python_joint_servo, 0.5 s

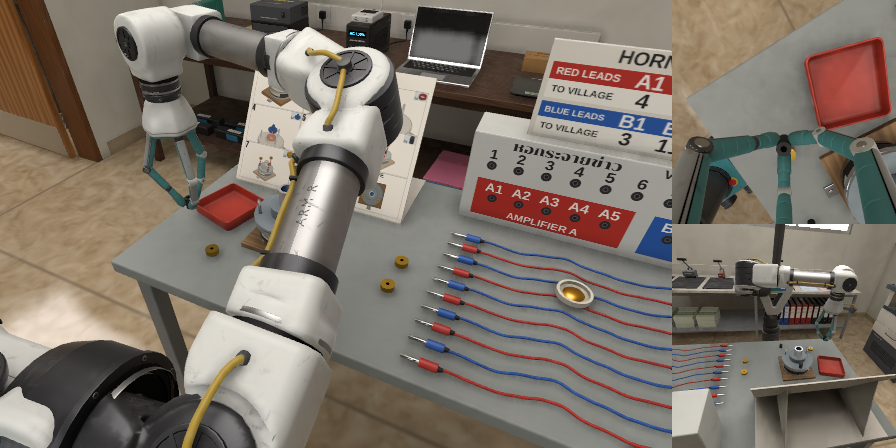R joints 130 4 -98 75 -66 91 -44, 551 144 918, 0 0 -100, 39 -92 0, 11, tips 0 -12 199, 11 6 199, -10 6 199. Torso joints 154. Base. Camera 0 -333 1385, 75 25 -61, 32 -95 0
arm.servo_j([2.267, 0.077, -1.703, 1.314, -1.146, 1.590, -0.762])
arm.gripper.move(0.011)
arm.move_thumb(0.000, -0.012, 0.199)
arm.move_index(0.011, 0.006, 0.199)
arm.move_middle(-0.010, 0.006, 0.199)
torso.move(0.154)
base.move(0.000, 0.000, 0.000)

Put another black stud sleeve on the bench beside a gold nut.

arm.servo_j([2.185, 0.070, -1.782, 1.390, -1.212, 1.458, -0.710])
arm.gripper.move(0.000)
arm.move_thumb(0.000, -0.004, 0.196)
arm.move_index(0.001, 0.001, 0.195)
arm.move_middle(0.000, -0.001, 0.195)
torso.move(0.153)
